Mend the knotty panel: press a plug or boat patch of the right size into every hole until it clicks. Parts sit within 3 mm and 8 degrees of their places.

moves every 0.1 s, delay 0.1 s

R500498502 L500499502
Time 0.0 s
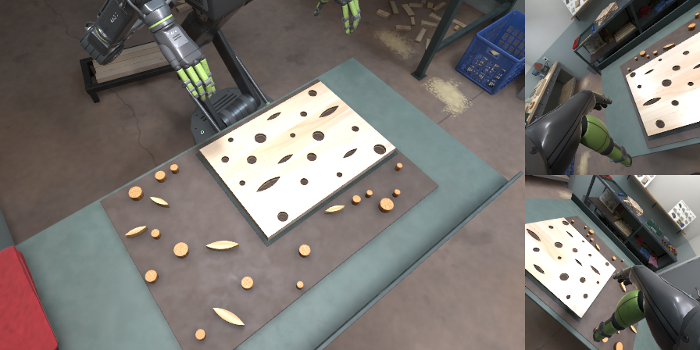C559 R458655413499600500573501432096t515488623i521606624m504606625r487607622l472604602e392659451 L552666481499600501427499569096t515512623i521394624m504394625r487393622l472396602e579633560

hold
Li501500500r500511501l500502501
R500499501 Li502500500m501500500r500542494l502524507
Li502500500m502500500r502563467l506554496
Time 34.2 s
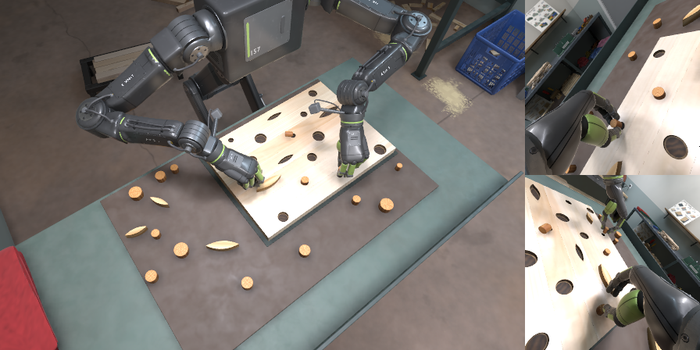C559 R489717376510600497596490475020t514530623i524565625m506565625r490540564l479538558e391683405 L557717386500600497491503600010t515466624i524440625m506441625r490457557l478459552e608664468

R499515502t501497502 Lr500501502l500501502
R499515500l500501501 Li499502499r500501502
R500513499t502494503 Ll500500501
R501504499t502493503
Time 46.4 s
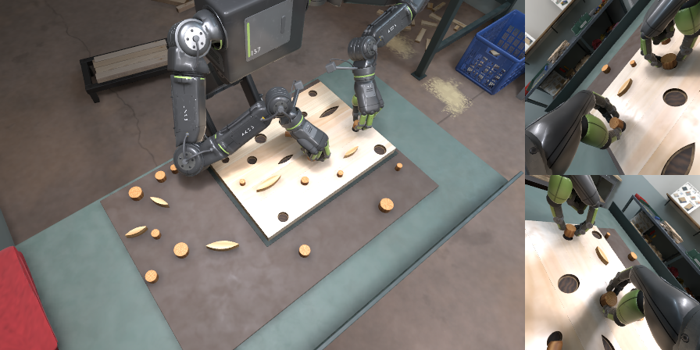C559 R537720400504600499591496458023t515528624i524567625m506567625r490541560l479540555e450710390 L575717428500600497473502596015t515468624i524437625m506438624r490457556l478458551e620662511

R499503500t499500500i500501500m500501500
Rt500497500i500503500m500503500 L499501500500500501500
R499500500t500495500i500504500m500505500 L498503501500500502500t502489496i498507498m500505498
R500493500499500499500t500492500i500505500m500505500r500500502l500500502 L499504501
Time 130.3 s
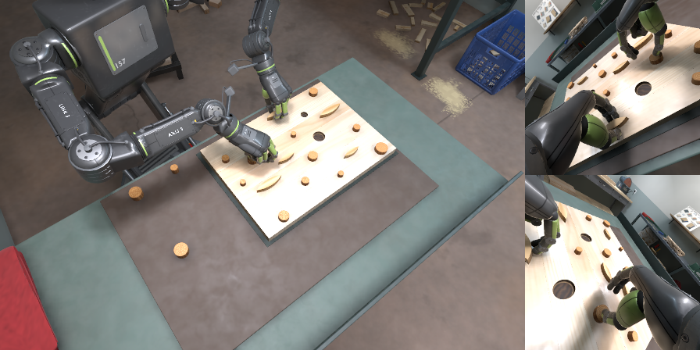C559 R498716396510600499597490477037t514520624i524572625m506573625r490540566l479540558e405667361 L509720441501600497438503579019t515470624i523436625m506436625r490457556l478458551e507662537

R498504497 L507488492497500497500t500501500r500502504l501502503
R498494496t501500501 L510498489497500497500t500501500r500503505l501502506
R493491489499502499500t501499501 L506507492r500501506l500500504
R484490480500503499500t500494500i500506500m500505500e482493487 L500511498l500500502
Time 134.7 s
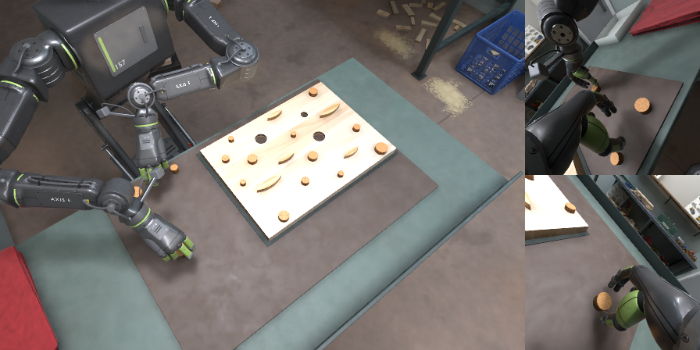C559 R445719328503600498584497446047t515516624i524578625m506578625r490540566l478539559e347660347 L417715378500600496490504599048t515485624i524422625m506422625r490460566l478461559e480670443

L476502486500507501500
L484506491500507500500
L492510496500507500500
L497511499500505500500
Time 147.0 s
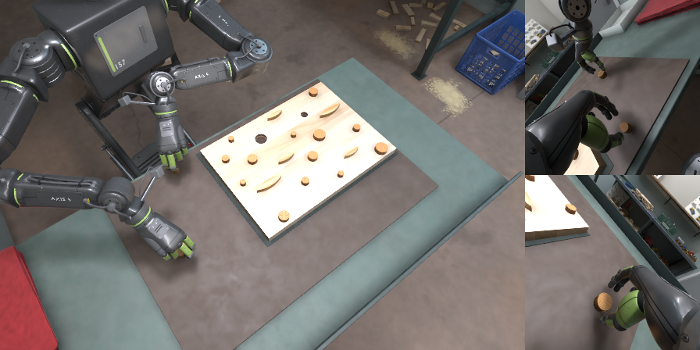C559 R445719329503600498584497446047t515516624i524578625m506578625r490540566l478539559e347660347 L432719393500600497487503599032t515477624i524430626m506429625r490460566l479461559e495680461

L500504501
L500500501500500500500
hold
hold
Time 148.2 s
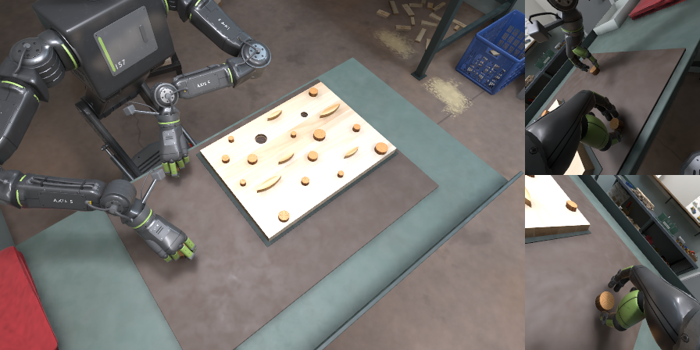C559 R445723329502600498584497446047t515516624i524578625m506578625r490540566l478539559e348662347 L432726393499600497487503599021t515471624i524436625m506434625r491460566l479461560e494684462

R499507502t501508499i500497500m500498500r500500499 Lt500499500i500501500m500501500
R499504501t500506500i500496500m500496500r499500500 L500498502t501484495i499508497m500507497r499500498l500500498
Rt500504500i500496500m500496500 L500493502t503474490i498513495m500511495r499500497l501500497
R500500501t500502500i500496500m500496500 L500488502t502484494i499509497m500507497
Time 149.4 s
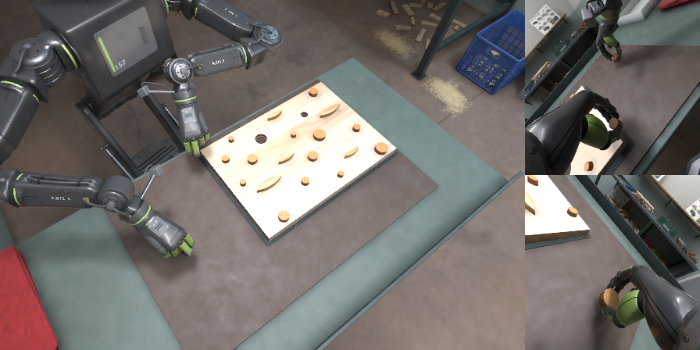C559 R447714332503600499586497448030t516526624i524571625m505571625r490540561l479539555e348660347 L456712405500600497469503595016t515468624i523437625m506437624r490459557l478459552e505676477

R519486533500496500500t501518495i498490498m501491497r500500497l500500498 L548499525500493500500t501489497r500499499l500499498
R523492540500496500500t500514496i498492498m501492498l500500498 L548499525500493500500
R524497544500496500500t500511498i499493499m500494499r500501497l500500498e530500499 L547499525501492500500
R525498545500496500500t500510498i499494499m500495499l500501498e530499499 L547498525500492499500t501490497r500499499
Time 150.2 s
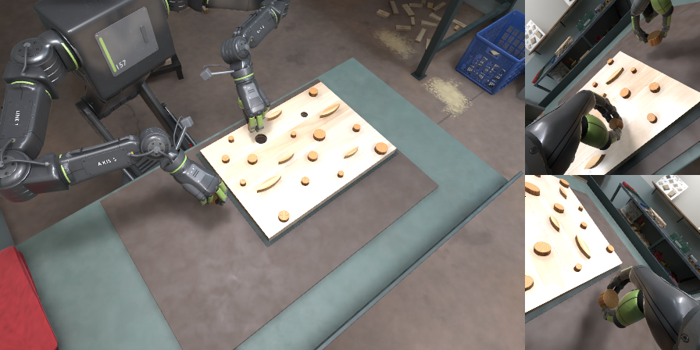C559 R469711369503600499591497458032t515524624i523571625m506571625r490541556l478541551e373660347 L499712426501600498448503585016t515468624i524438625m506437625r490457556l478458550e511668519

R524500543500496500500r500502499 L547500525500493500500t501489497e493491534
R524499543500496500500 L547500525500492500500t501490497e493490530
R524499542500496500500 L546500524500492499500i499507498m500504498
R523499542500496500500 L545500523500493499500t501489497
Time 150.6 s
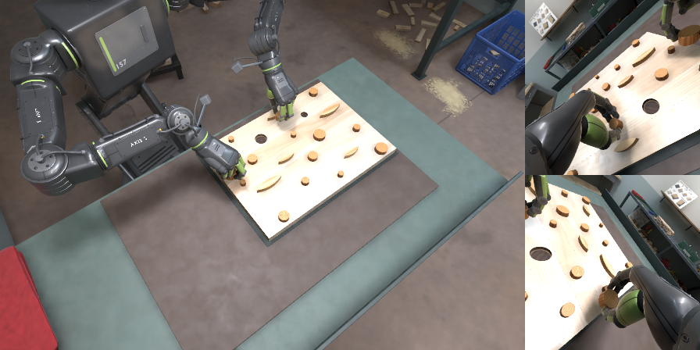C559 R480711387503600499593497464032t515524624i523571625m506571625r490543556l478541551e390661352 L521713436501600498439503579016t515468624i524437625m506437624r490457556l478458550e508664533

R523499543500496499500 L539499520500493500500t501488496
R523500542500497499500e538501523 L530500516500492500500t501487496i498508498m500505498
R524500542500496500500e537500525 L521503511500492499500t501486496i498509498m500506498
R523499540500496500500e534500526 L512506507500493499500
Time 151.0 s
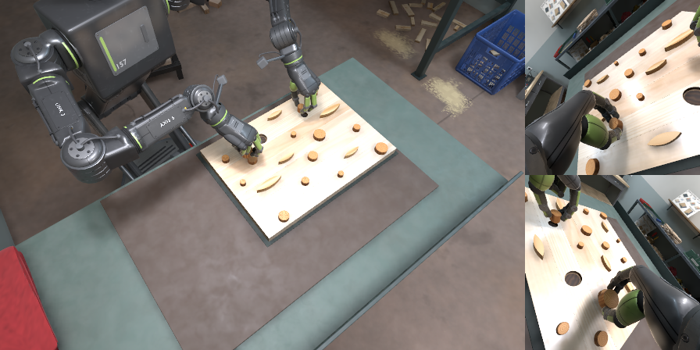C559 R490712404502600499595497469032t515524624i523571625m506571625r490543556l478541551e407662361 L533714442501600498431503572015t515468624i523437625m506437624r490457556l478458550e506663538

R519500535500496499500 L505509504500495500500i499509497
R514500528500496499500 L502509501500496500500t502488496i499508497m500505498
R509503520500496499500 Lt501490497i499506498m500504499
R506506512500497499500 L498501500t501491497m500503499
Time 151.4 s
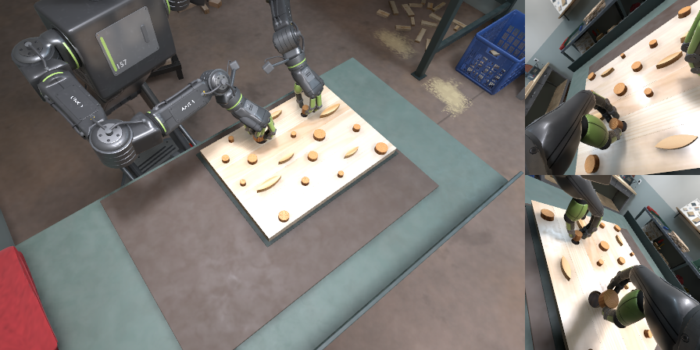C559 R498713417503600499597497475032t515524624i523571625m506571625r490543556l478541551e416663370 L535718443501600498427503568016t515468624i524438625m506437625r490457556l478458550e506665537

R502509506500498500500 L498499500t501491498
R500509502500498500500
R499505501
hold
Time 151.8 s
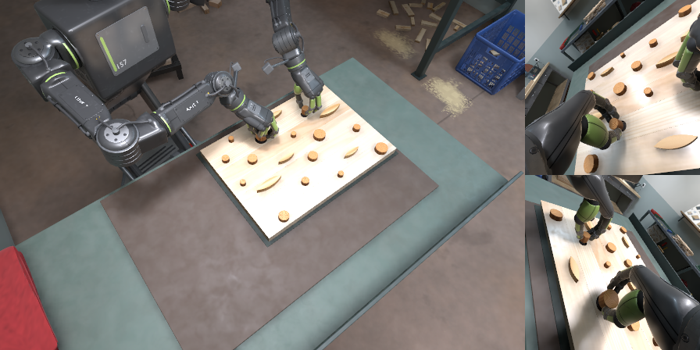C559 R499716418503600499597497477032t515524624i523571625m506571625r490543556l478541551e417665371 L535718443501600498427503568016t515468624i524438625m506437625r490457556l478458550e506665537

hold
Lt501492498i499505499
Lt501493498m500502500
Lt501494498
Lt501495499i499504499r499500501l501500501
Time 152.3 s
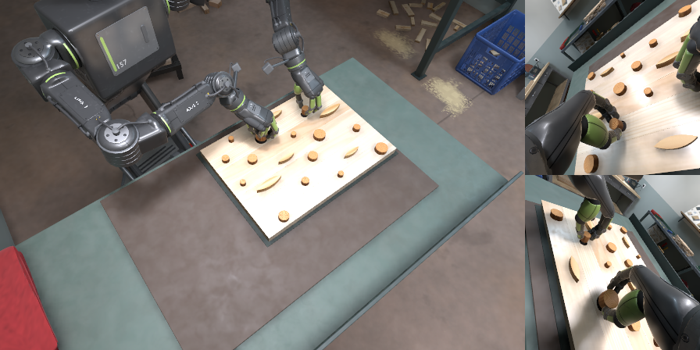C559 R499716418503600499597497477032t515524624i523571625m506571625r490543556l478541551e417665371 L535718443501600498427503568016t515469624i524438626m506437625r490457556l478458550e506665537

Lt501496499m501501499l501500502
Lr500500502l501501502
Lt501496499i500503499r500501502l500501502
R498499499 Lt501495499m500501500r500501502
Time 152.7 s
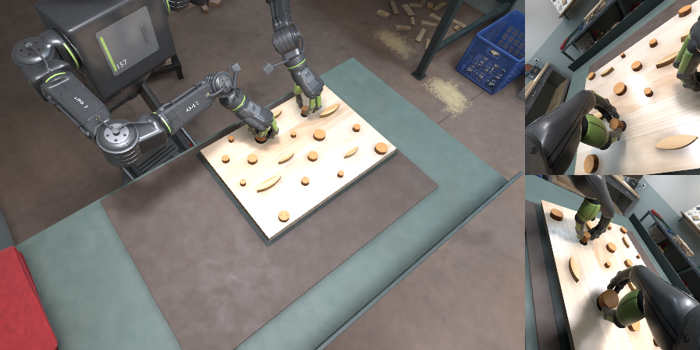C559 R499716418503600499597497477032t515524624i523571625m506571625r490543556l478541551e417665371 L535718443501600498427503568017t515469624i524438626m507437625r490458558l479459553e506665537

L498498499t501493499i499504499
R498499499 Lt501492498m499502499r500499499l501500499
Lt501493498r500499498l501499499
R498499500 Lt501496499
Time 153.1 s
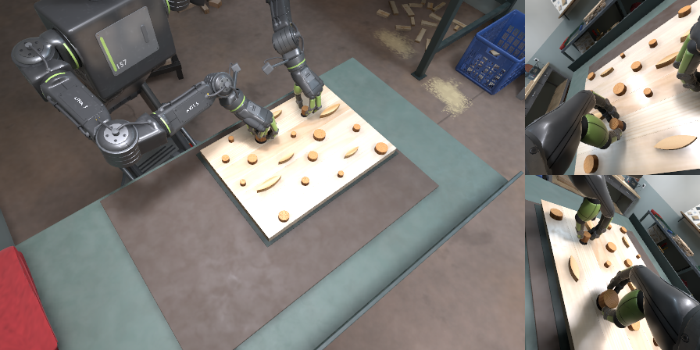C559 R499716418503600499597497477032t515524624i523571625m506571625r490543556l478541551e417665371 L535718443501600498427503568016t515468624i523437626m506437625r490458558l479459553e506665537

Lt501497499i500504499m500501500r500501500
L498500500t501495499l500501501
L497503499i499504499m501502500
L498504499t501493498i499505498r500499500
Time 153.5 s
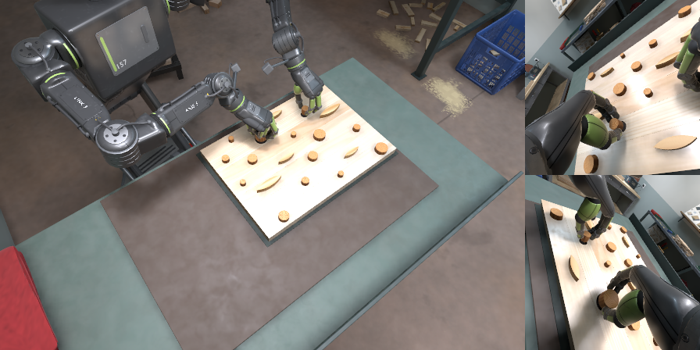C559 R499716418503600499597497477032t515524624i523571625m506571625r490543556l478541551e417665371 L535718443502600498427503568017t515469624i524437626m506437625r490458558l479459553e506665537

L500503499499500500500
L500503499t500495499i500504499
L499504500t500494499i499505499
L498504500t500497499i499502499m500501499
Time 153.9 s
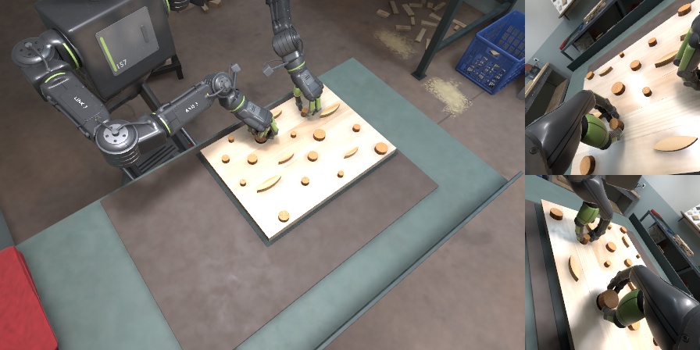C559 R499716418503600499597497477032t515524624i523571625m506571625r490543556l478541551e417665371 L535720443501600497427503568017t515469624i524438625m507437625r490458558l478460553e506666537

Lt500499500i500499500m500499500
R498500500 Lt501502500i500497500m500497500
R497502501501500500500 Lt501504500i500496500m500496500
R497504500 L499492500t500505500i500495500m500495500r500501502l500500502
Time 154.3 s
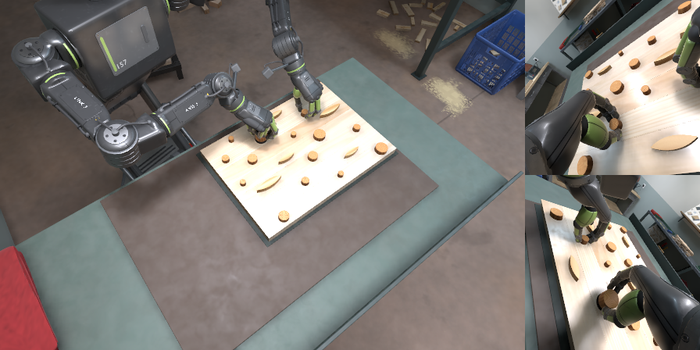C559 R498717418503600499597497477032t515524624i523571625m506571625r490543556l478541551e417666371 L535721443501600497427503568022t516472625i524435625m507434625r490458558l478460553e506666537

R499503499 L499482499499500498500i500496500r500500503
R500503498 L503482496498500496500r500502505
R499504500 L510491492497500496500r500501504l500500502
R498504500t501505499i500497499m500497499 L511501491498500497500r500502503
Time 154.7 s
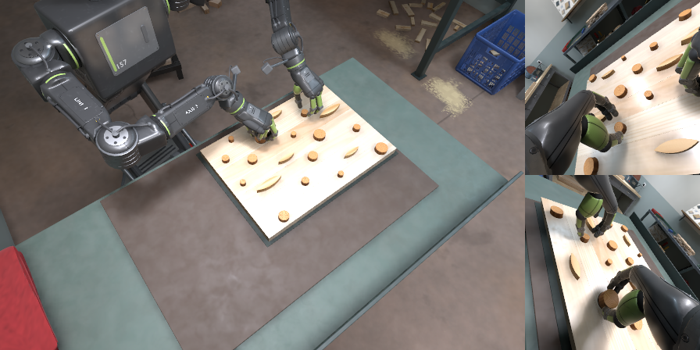C559 R498719418503600500597497477032t515524624i523571625m506571625r490543556l478541551e416667371 L536716441505600495427507568029t515475625i524431625m507431625r490459562l478460555e507665536

R499502500t499500500i500499500m500499500 L504509495499500498500r500500502l500500502
Rt500498500i500502500m500502500 L500512499r500500502
Rt500496500i500504500m500505500 L498515501l500500502
R500493500500500499500t500493500i500506500m500506500r500499502l500499501 L499517501
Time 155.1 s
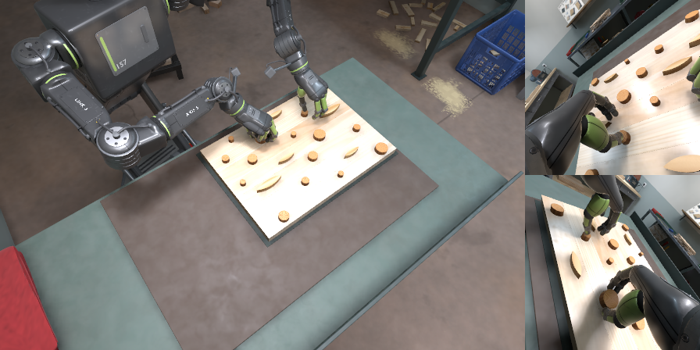C559 R498720418503600500597497477035t515523624i524573625m506573625r490543556l478541551e416668371 L539718439507599493427510568030t515475624i524431625m507431625r490460565l478460557e507667535

R502483499500500497500t500495500i500505500m500505500r500496503l500498505e500490498 L500516502
R510482497499500496500t500497500i500501500m500501500r500498506l500499504e502489500 L500510502l501501501
R520492494499500496500r500499504e506494505 L500499501t501502501
R520503494499500497500l501499504e506503507 L499490504500500500500
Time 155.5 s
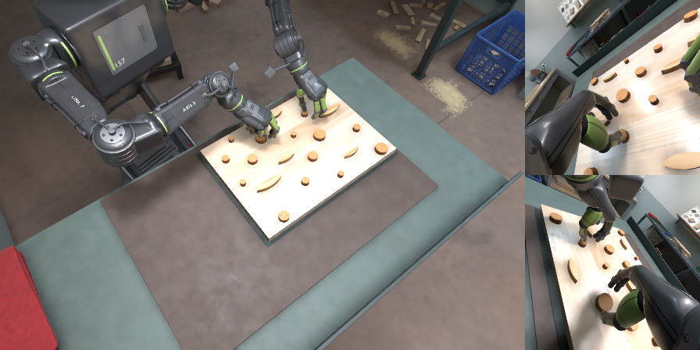C559 R501714417508600499597492478046t515517624i524578625m506578625r490540560l478540555e417665371 L538718439507600493427509568028t515474624i524431625m507431625r490460566l478460559e507666535

R509509497r500500502l501499504e502507504 L496484511500501500500
R499511500r500500502e500507502 L491480522501502500500t500512500i500488500m500488500
R496515500r500500502l500500502 L488479531501503501500t500524500i500476500m500476500
R497517500r500500502 L490478535501503502500t500524500i500476500m500476500
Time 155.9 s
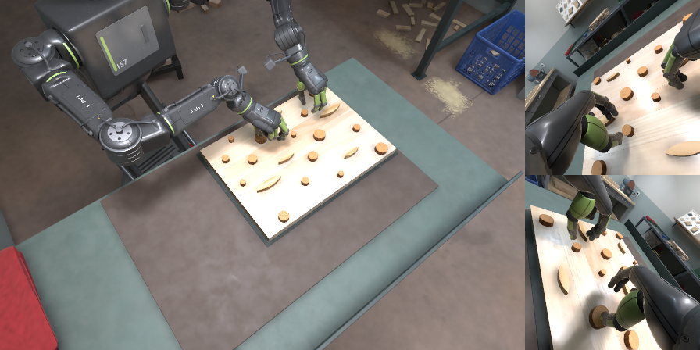C559 R506716416510600498597490478044t514518624i524577625m506577625r490540564l479539559e418666373 L536710448505600494429508570054t515487625i524418626m507418626r490460566l479461559e503661544

R498516498r500500502 L492479536502503502500
R498510497t503498501r500500502 L493480532502503502500
R498499498t503497502 L494479526502503502500
R495488499t503496502 L495481519
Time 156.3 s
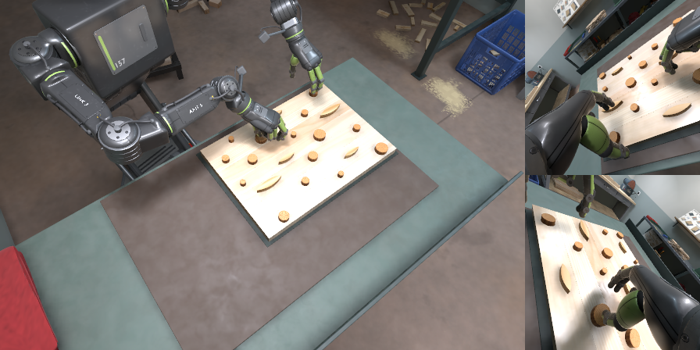C559 R505716416508600498597492478044t515518624i524577625m506577625r490540566l478539560e418666372 L533701463503600497432505573084t515503625i524404626m507404625r490460566l479461559e495655557

R487479501500500499500 L495486512501501501500
R475473503501500501500t500488499i500512500m500512500 L496490507501501501500
R465469505501500502500t499482499i500519500m500519500e490481487 L497495503
R465468505501501503500e491479489
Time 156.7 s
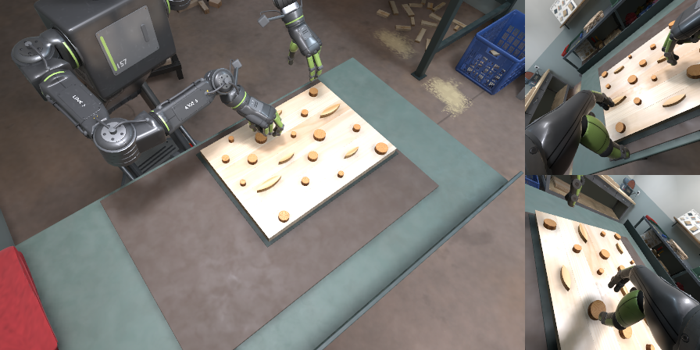C559 R498707417508600499597492477060t516509625i524584626m506584625r490540566l478539560e414660368 L532697467502600498433503574084t515503625i524404626m507404625r490460566l479461559e493653559

R470467505501501503500e494479493
R477472503500500503500
R485480502
R491488501500500502500
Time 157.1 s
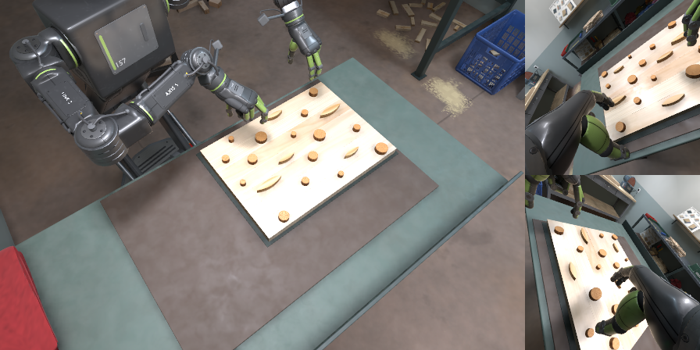C559 R486694419504600499597496477083t515497624i524596625m506596625r490540566l478539560e412653365 L532697467501600498433503574084t515503625i524404626m507404625r490460566l479461559e493653559

R495494501
R498498500
hold
hold
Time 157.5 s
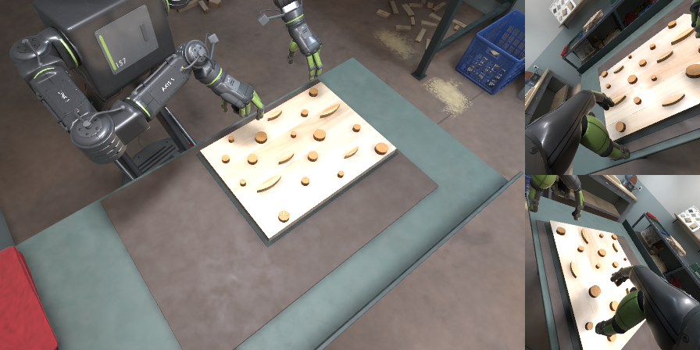C559 R485693419503600499597497477083t515497624i524596625m506596625r490540566l478539560e412652365 L532697467501600498433503574084t515503625i524404626m507404625r490460566l479461559e493653559

hold
hold
hold
hold
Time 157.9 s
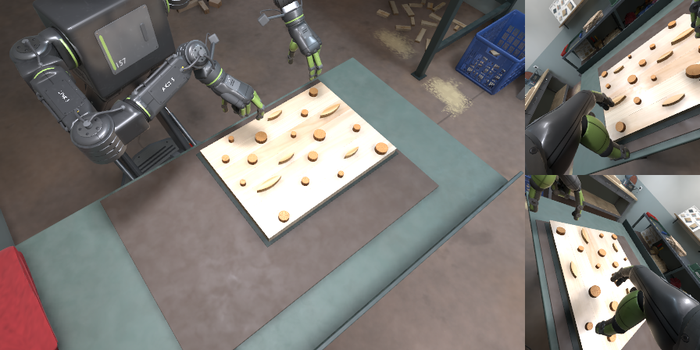C559 R485693419503600499597497477083t515497624i524596625m506596625r490540566l478539560e412652365 L532697467501600498433503574084t515503625i524404626m507404625r490460566l479461559e493653559

hold
hold
hold
hold
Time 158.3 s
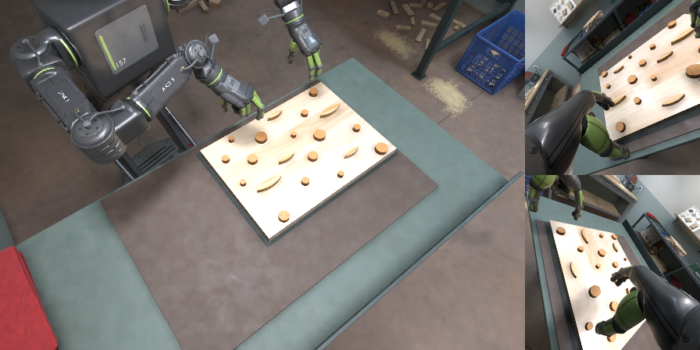C559 R485693419503600499597497477083t515497624i524596625m506596625r490540566l478539560e412652365 L532697467502600498433503574084t515503625i524404626m507404625r490460566l479461559e493653559

done
